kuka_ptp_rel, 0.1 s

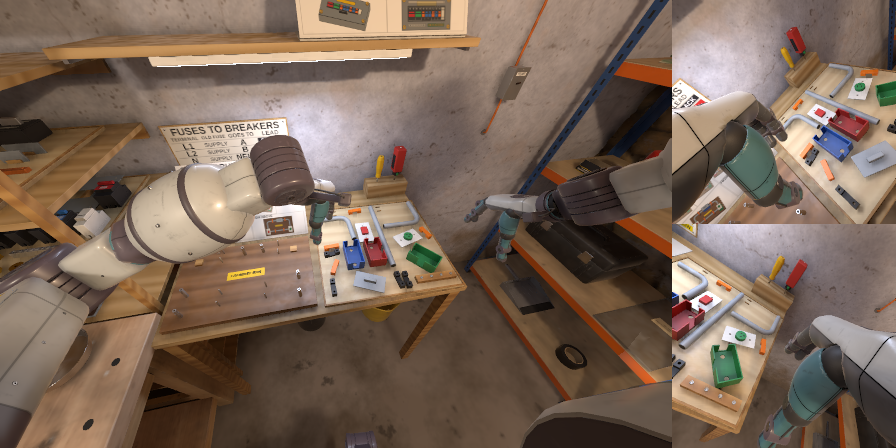R joints -2 130 -25 128 22 -15 104, 501 -481 1064, 0 0 -100, 100 0 0, 119, tips 21 -14 152, 30 130 154, 6 130 155. L joints 74 32 -63 129 44 -97 60, 548 -30 1117, 0 0 -100, -94 35 1, 70, tips 22 -13 153, 30 -103 155, 6 -103 155. Torso joints 545. Base. Head -8 45. Camera 141 -11 1526, 70 -10 -71, -14 -99 0

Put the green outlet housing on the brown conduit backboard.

R: PTP_REL {A1 -0.06, A2 -0.02, A3 0.02, A4 -0.07, A5 0.00, A6 0.05, A7 -0.01}
L: PTP_REL {A1 0.01, A2 -0.05, A3 -0.03, A4 -0.07, A5 -0.01, A6 0.00, A7 -0.01}
L: GRIP(70.2)
SET_base({forward 7.1, left -16.5, turn_left -0.01})
